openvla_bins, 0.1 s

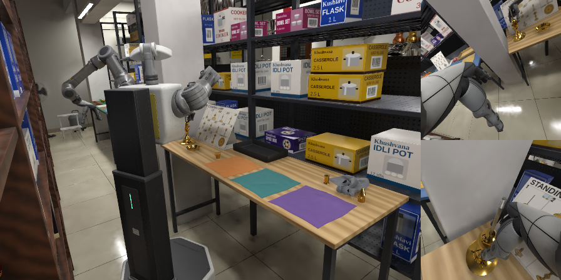R -188 -133 2048, -29 87 41, 40 -28 87, 43, tips 12 10 134, 16 91 135, 7 47 80, -11 43 71. L -792 -132 1781, 6 96 28, -55 26 -79, 104, tips 9 10 133, 25 -112 135, 7 -113 135, -11 -113 131. Base. Camera 597, -6 -96 -28

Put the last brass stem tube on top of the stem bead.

131 127 126 128 128 128 103 128 128 128 128 128 128 128 128 128 128 128 128 128 128 128 128 128 128 255 128 128 128 128 128 128 128 128 128 128 128 128 128 128 128
